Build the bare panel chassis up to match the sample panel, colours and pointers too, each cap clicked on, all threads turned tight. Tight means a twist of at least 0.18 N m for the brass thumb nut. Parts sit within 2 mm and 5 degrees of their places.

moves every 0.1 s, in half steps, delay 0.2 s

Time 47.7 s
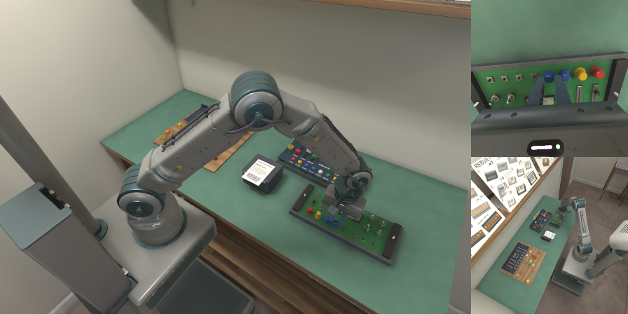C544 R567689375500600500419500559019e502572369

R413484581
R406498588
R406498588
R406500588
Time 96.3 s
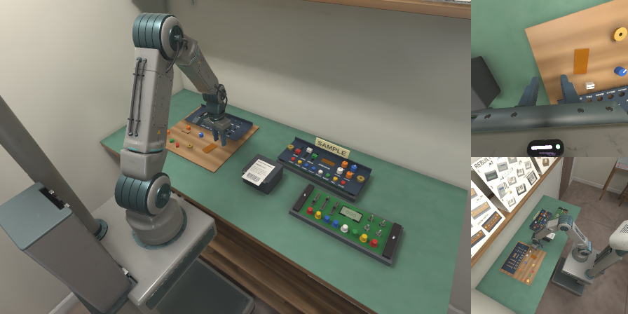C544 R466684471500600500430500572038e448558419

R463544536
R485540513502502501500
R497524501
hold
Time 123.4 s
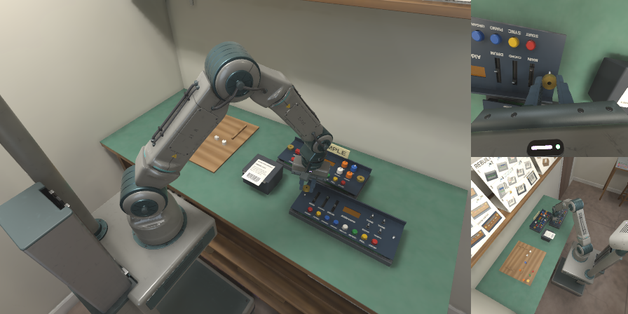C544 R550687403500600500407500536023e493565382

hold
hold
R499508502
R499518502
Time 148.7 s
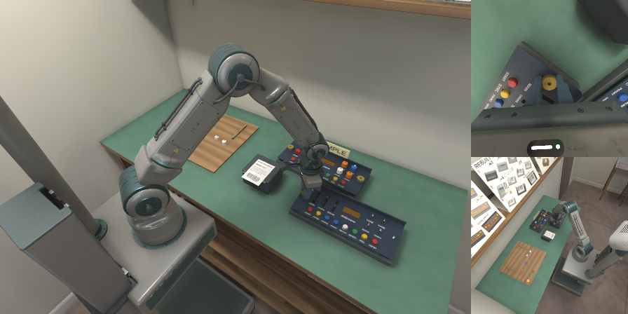C544 R550694403500600500507499600023e493569395

R501502498497608501500
R501502498497606501500
R501502498497606501500
R501502498498606499500
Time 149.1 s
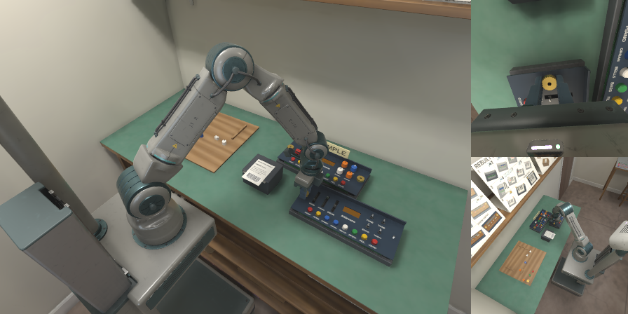C544 R549694403500600501576500565023e490571403

R501502498498606499500
R501502498497606501500
R501502498497608501500
R501502498497608501500
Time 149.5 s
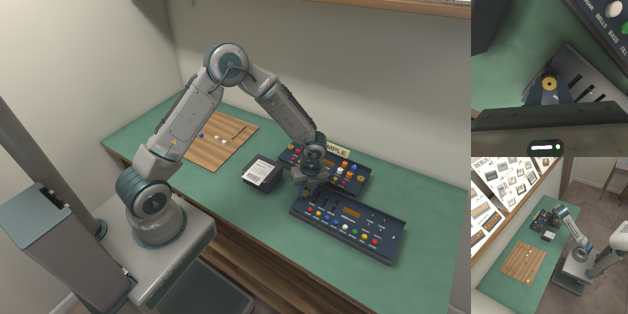C544 R549694403500600501600500493023e488574411

R501502498498606499500
R501502498498606499500
R501502498498590499500
R501500498498550499500
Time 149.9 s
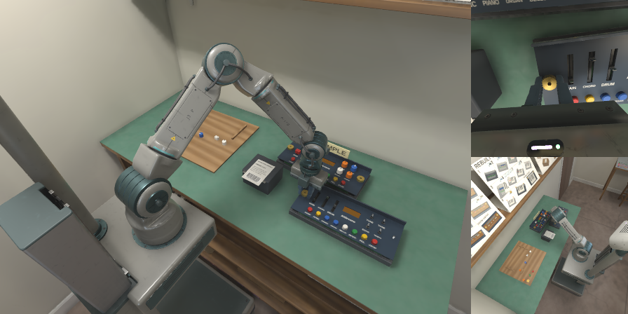C544 R549694403500600501565500424023e485579419

hold
R502500496498502499500
hold
R502500496498500499510
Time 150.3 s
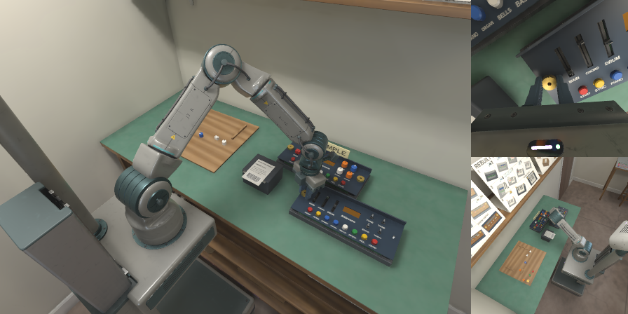C544 R549694403500600501546501411023e484580421

R501500498498498499508
R500502500
hold
R500500500499484502500
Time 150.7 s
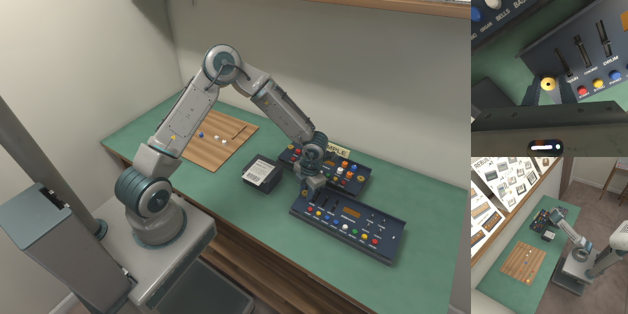C544 R550694403500600500547500412031e484580422

R500500500499444502500
R500500500502408501500
R501500498502394501500
R499500497500394500500e511480468
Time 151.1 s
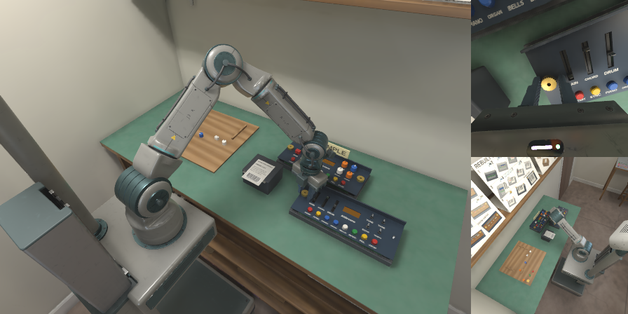C544 R550695403500600500575500434031e486578418

R499500502500394500500
R499500502502392501500
R500498500502392501500
R501498498502394501500
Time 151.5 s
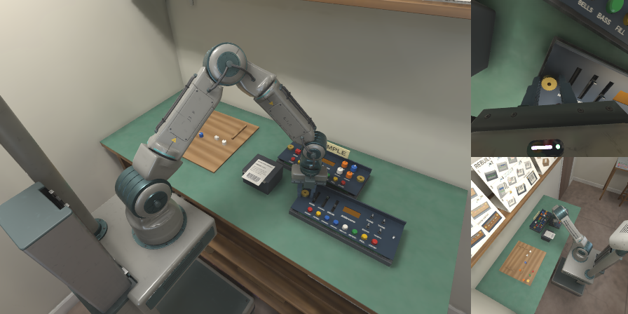C544 R549695403500600500600500507031e488574411

R499500502500394500500
R500500500500394500500
R500500500502394501500
R500500500502394501500
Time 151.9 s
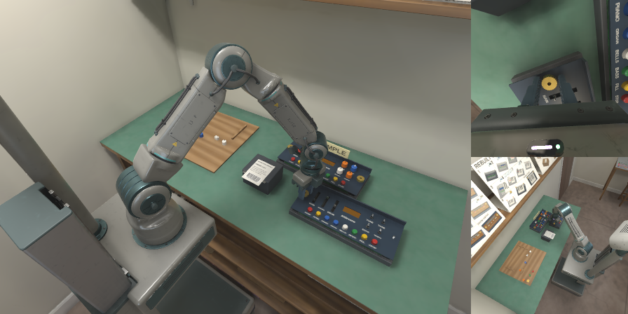C544 R549695403500600500566500575031e491571402

R500500500500394500500
R499500502500394500500
R500498500502394501500
R500500500502392501500
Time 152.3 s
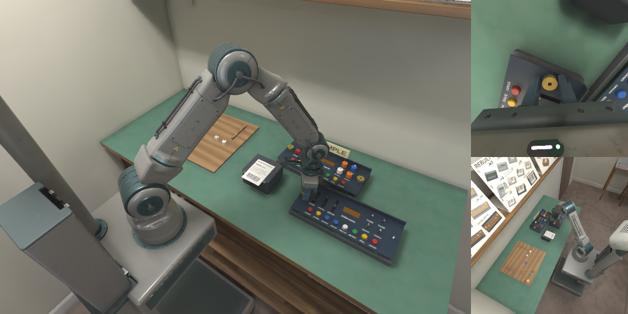C544 R550695403500600500493500600031e494569394

R500500500500392500500
R497500501500394500500
R498500499502394501500
R500500500502394501500
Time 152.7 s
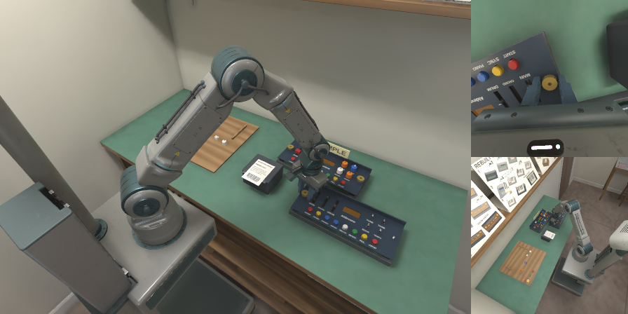C544 R550695403500600500425500566031e496569386

R500500500500394500500
R499500502501394498500
R500500500502394501500
R500500500502394501500
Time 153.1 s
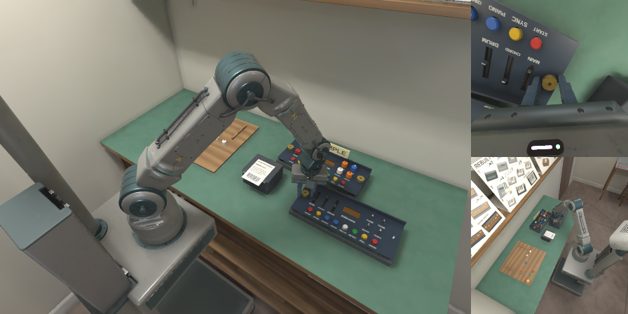C544 R549695403500600500400500493031e499569378

R500500500503394499500
R500500500501394498500
R500500500500394500500
R500500500500410500500
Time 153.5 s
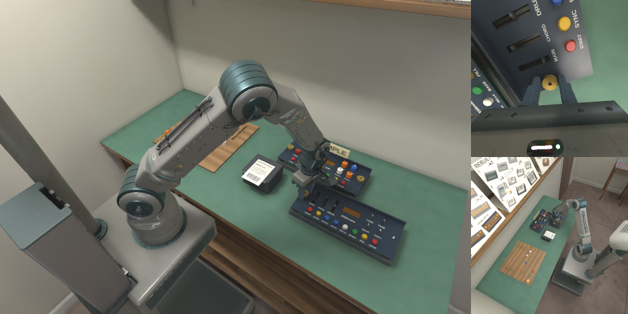C544 R550695403500600500434500425031e501571369

R500498500502450501500
R498498499500484500500
R499500502
R499502502500500500469
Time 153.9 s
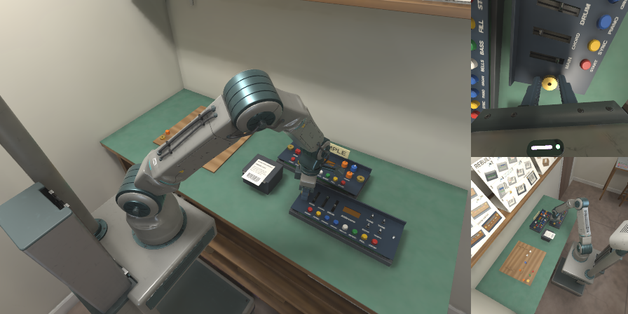C544 R550694402500600500471500404031e503572365

R500500500
hold
hold
R502500501500518500500
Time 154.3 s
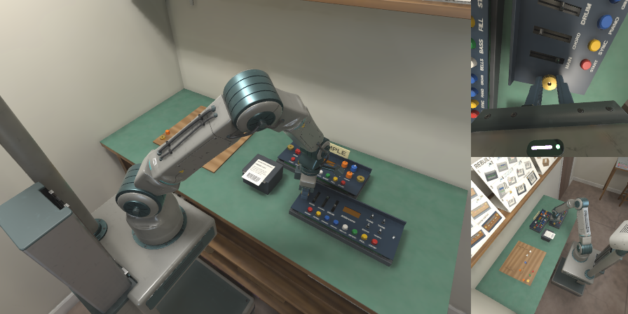C544 R549695402500600500471499404023e503572365

R502500501500556500500
R502500501500590500500
R500500500500604500500
R500500500498606499500
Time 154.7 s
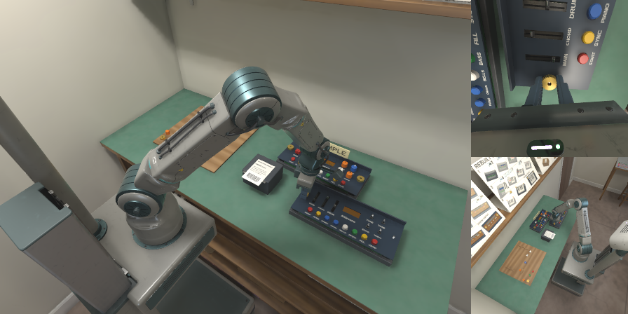C544 R549695403500600500439500421023e502571368

R500500500498606499500
R501500498497604501500
R501500498497604501500
R501500498497606501500
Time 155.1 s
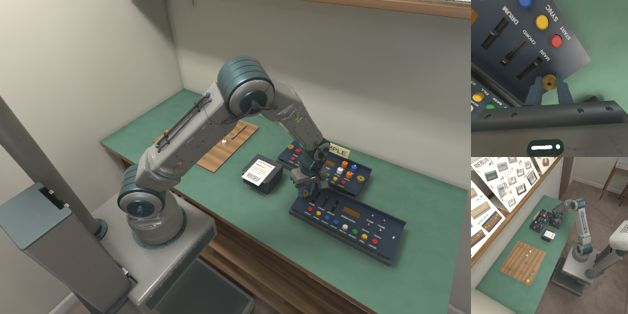C544 R549695403500600501401500486023e499569376

R501500498497606501500
R499500497497604501500
R499500497497604501500
R499500497499604502500
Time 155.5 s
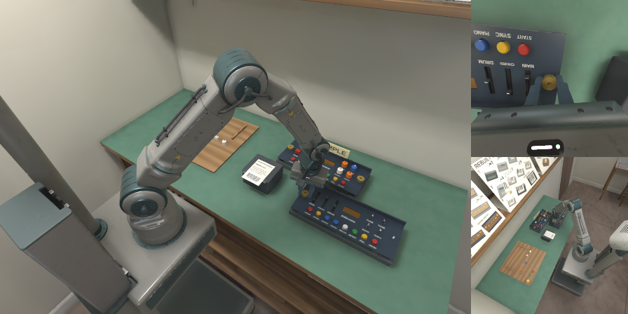C544 R550695403500600500419500559023e496569384

R498502499499604502500
R498502499499604502500
R498502499499606502500
R498502499499606502500
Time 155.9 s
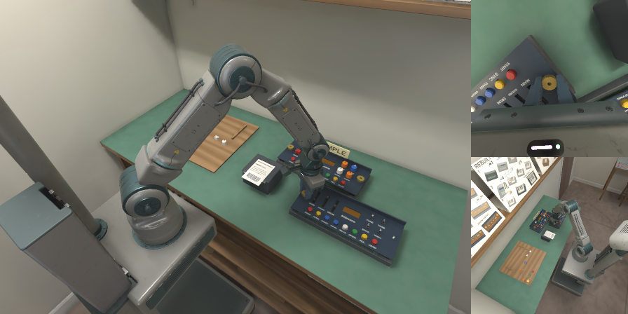C544 R550695403501600501483500599023e494569392

R498502499499604502500
R498502499499604502500
R498502499499604502500
R500502500499588502500
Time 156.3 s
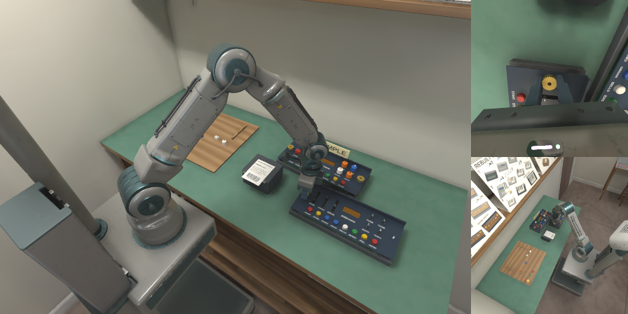C544 R550695403501600501557499582023e491571400

R500500500499550502500
hold
hold
R500502500497536501500
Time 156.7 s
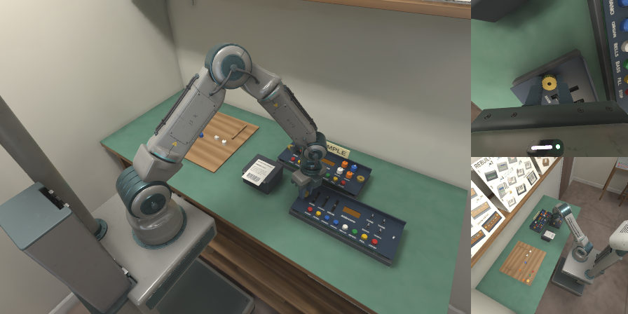C544 R550695403500600501585499553023e490572405

R501502498497566501500
R500500500499552502500
R500500500500522500500
hold
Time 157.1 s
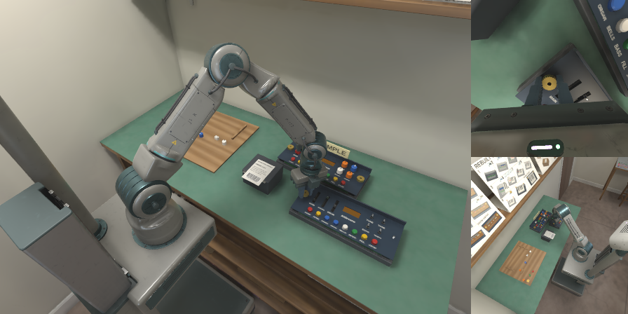C544 R549695403500600500597500524023e489573408

hold
R500500500500522500500
R501500498500540500500
R500500500500532500500
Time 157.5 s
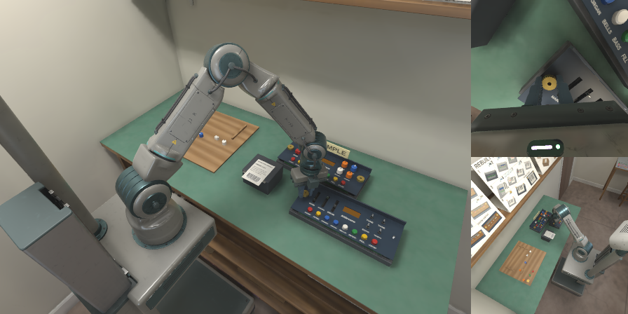C544 R549695403500600500599500517023e489573409

hold
hold
R500502500500502500510
R500502500500502500509
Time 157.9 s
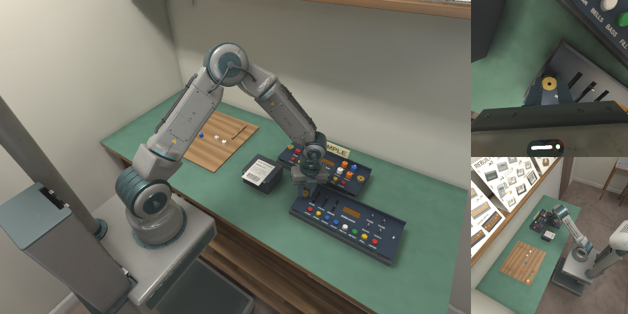C544 R549695403500600500600500504023e488574410

hold
R500502500
hold
hold
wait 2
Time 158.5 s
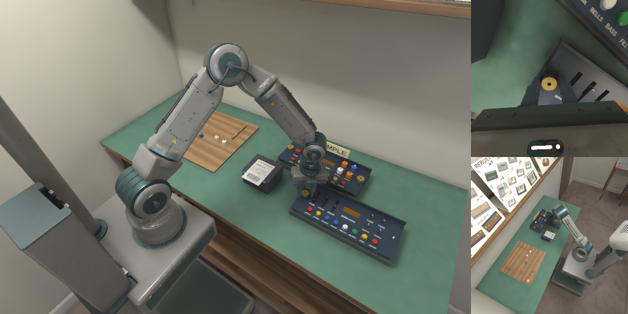C544 R549695403500600500600500503032e488574410

R500482500
R494462504499498502500
R471448519500492500500
R444448535500484500500
R417466554500478500500
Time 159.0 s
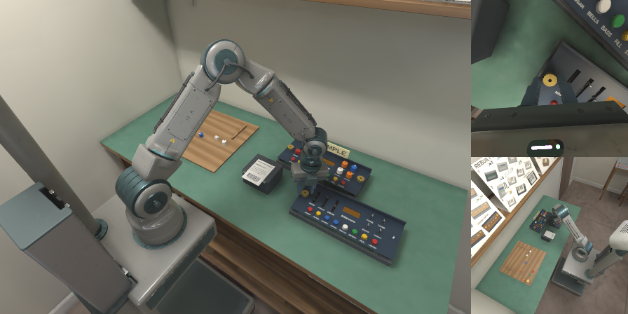C544 R547689404500600500600500505032e484570410

R401488564500474500500
R394498570500470500500
R393500569499470502500
R393500569499470502500
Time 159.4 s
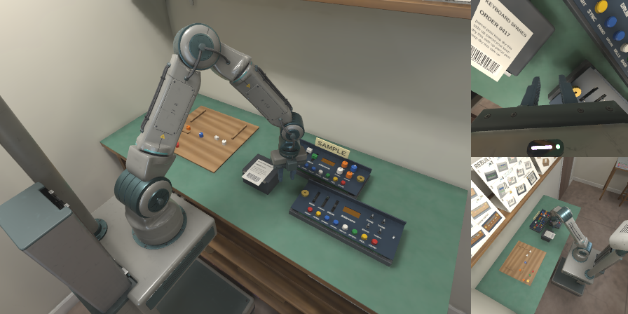C544 R528684417500600501597499524032e468561411

R393500569500470500500
R394498570500470500500
R393500569500470500500
R393500569499470502500
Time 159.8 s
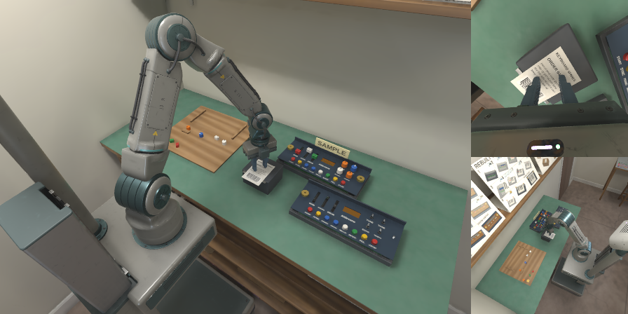C544 R505684432500600500590500544032e454556413

R393500569499470502500
R394500570500470500500
R393500569500470500500
R393500569500470500500
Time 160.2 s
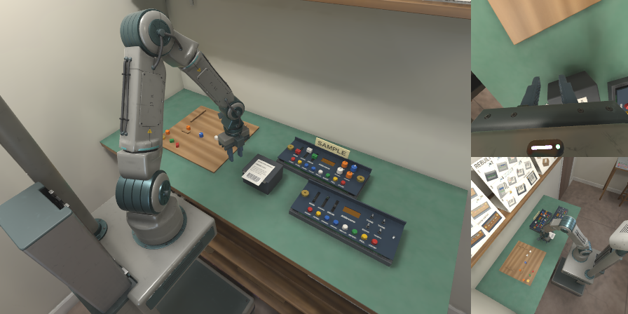C544 R482684447500600500578500563032e442555415

R393500569502470501500
R394500570502470501500
R395500568499472502500
R394500570499472502500
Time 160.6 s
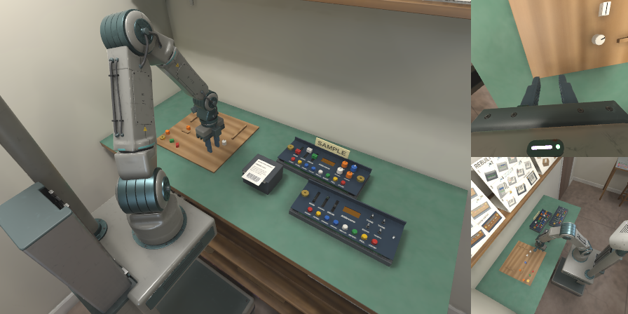C544 R459684461500600500562500579032e430556418

R393500569500470500500
R393500569502470501500
R393500569502470501500
R394502570502470501500
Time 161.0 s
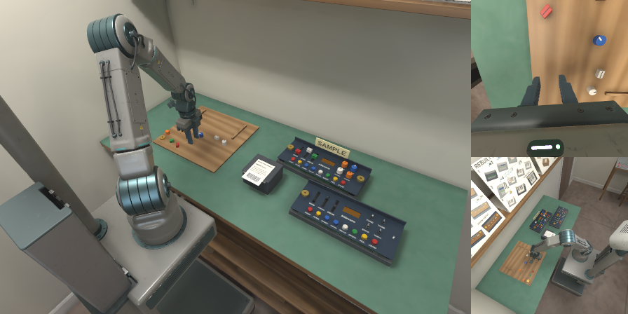C544 R437684476500600500543500590032e419559422

R393502569500470500500
R393500569499470502500
R395502568499472502500
R411520558502476501500
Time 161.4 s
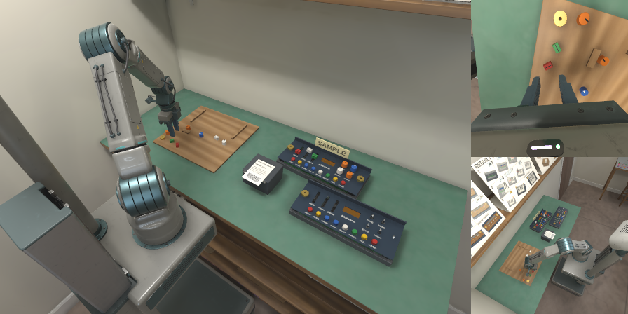C544 R414684491500600500522500597032e409566427

R430538545502480501500
R459546525502488501500
R486540511
R499524502
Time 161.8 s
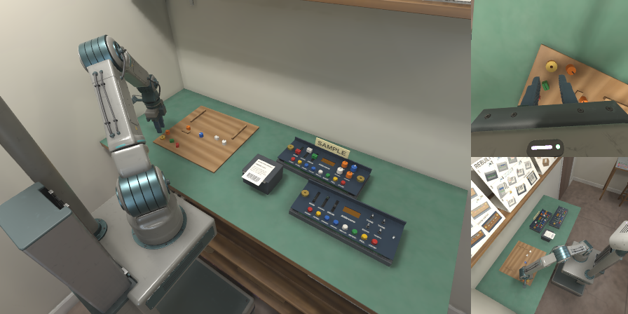C544 R399691501500600500508500600032e403576434

hold
hold
hold
hold
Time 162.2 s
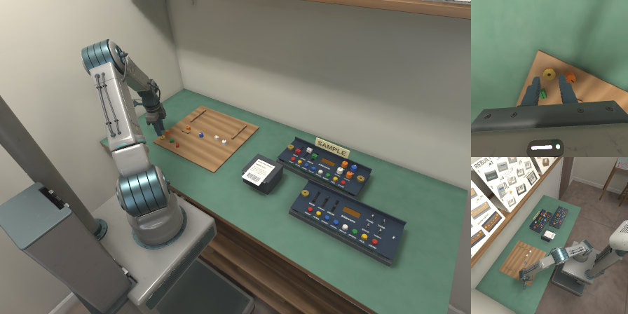C544 R399694501500600500508500600032e402578435

hold
R501520498
R501538498
R500546500
R500538500
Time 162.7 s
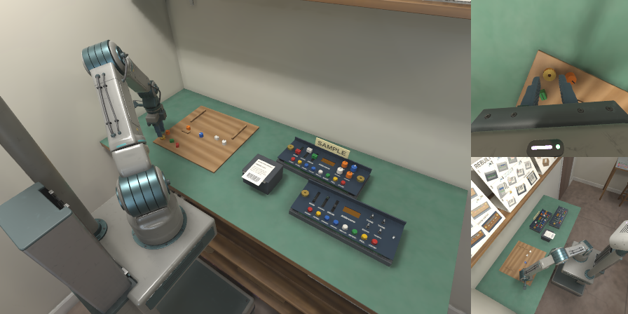C544 R399698501500600500508500600032e402580437

R501524498
hold
R500500500
R500498500500500500468
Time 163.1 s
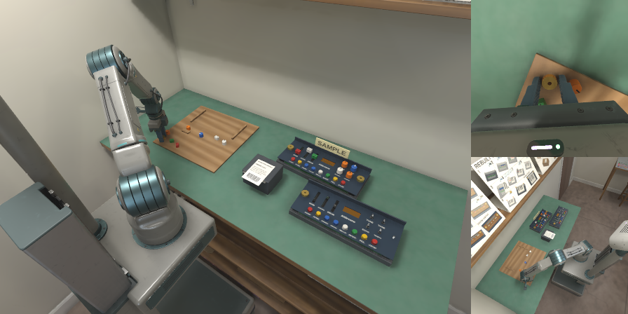C544 R399703501500600500508500600032e402583439

hold
hold
hold
hold
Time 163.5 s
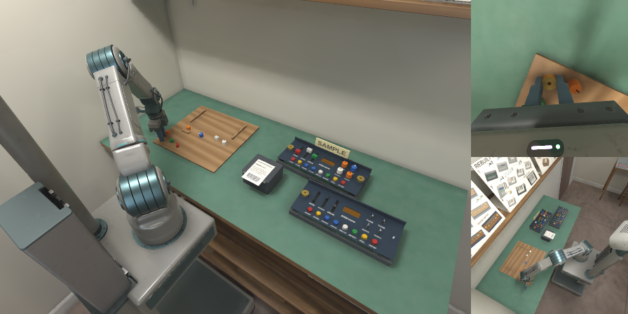C544 R399703501500600500508500600023e402583439

hold
R500478500
R501454498
R507424494500498500500
R521408488500494500500
R553424467500488500500
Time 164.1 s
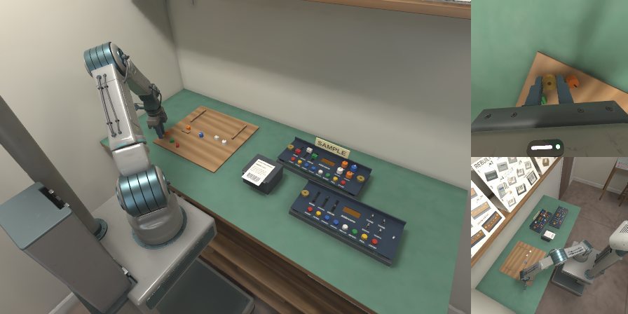C544 R399694501500600500508500600023e403577435

R586456443497482501500
R606482430497478501500
R610494426500478500500
R610498426500478500500
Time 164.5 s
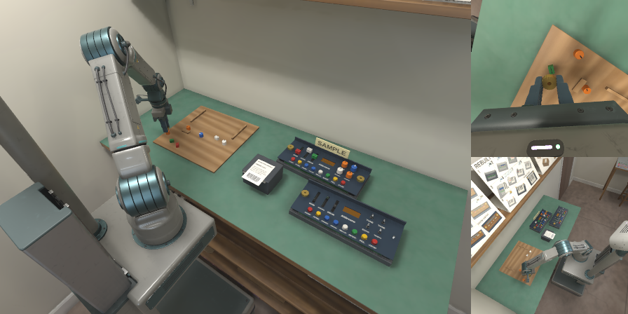C544 R415683491500600500496500600023e413565427

R610500426498478499500
R610500426498476499500
R610500426500476500500
R610498426500478500500
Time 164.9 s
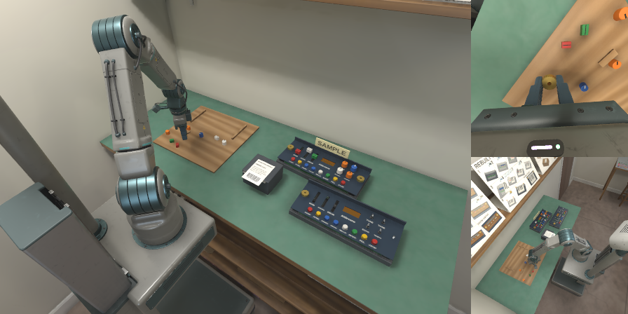C544 R438683475500600500479500598023e427557420

R609498428500478500500
R609500428500478500500
R610500426498478499500
R610500426498476499500
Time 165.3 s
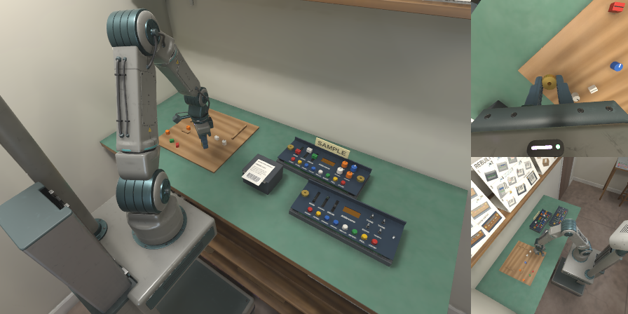C544 R461683459499600501463499593023e441553413

R609498428500476500500
R609500428500478500500
R609500428500478500500
R611500428500476500500
